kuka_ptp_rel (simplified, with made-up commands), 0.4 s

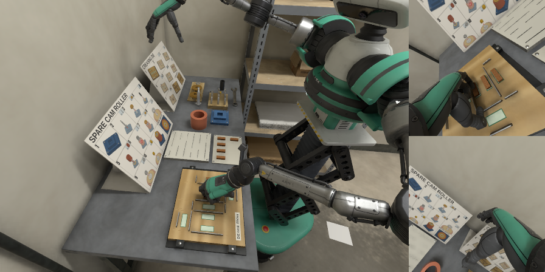R joints 106 24 -77 55 -107 82 -150, 655 -159 432, -3 1 -100, 100 0 -3, 96, tips 15 -12 123, 21 106 124, 4 106 125, -13 107 122, -28 104 102. L joints 53 70 -80 111 41 -49 53, 445 271 31, -9 2 -100, -99 8 10, 30, tips 16 -16 107, 16 -78 108, 6 -44 74, -10 -40 66, -21 -39 59. Torso joints 364. Base. Camera 506 624 657, -1 -73 -68, -100 -1 3

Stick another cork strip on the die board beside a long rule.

R: PTP_REL {A1 -0.02, A2 -0.02, A3 0.00, A4 -0.09, A5 0.01, A6 -0.03, A7 -0.06}
L: PTP_REL {A1 0.07, A2 -2.08, A3 0.96, A4 5.05, A5 -3.09, A6 -6.09, A7 4.84}
